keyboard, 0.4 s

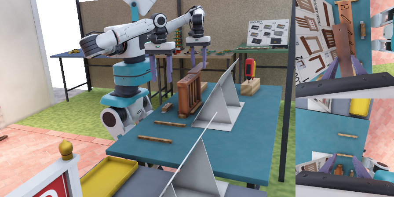R 40 314 1231, 0 100 1, -89 0 45, 66. L 269 343 1585, 1 100 0, -90 1 44, 52. Base. Camera 577, -2 31 95, 100 8 0

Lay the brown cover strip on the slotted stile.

L> a56 f7 s57 x10
